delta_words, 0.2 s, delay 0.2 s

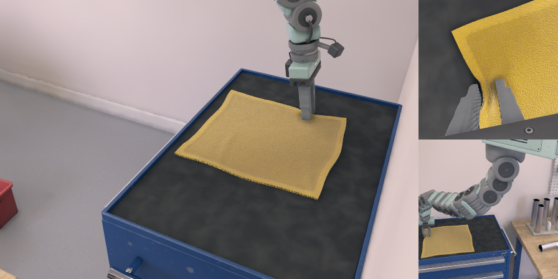R 260 578 941, 19 98 -7, -43 2 -90, 24. Camera 1555, 1 58 82, 100 -2 0

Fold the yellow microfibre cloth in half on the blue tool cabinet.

R left 3 up 5 near 7 tipaway 14 ccw 3 tipright 7 close 7
